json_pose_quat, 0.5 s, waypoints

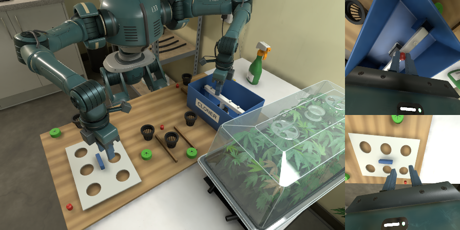R 569 -355 163, 0 0 -100, 96 28 0, 34. L 475 172 120, -1 0 -100, -52 86 1, 15. Base. Camera 1003 -400 681, -62 39 -68, 53 85 1
{"right": {"position": [0.569, -0.355, 0.163], "rotation": [0.001, 0.598, 0.801, -0.001], "gripper": 0.034}, "left": {"position": [0.475, 0.172, 0.120], "rotation": [0.003, 0.268, -0.963, -0.002], "gripper": 0.015}, "base": [0.000, 0.000, 0.000]}

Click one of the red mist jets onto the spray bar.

{"left": {"position": [0.475, 0.172, 0.114], "rotation": [0.005, 0.268, -0.963, -0.003], "gripper": 0.000}}
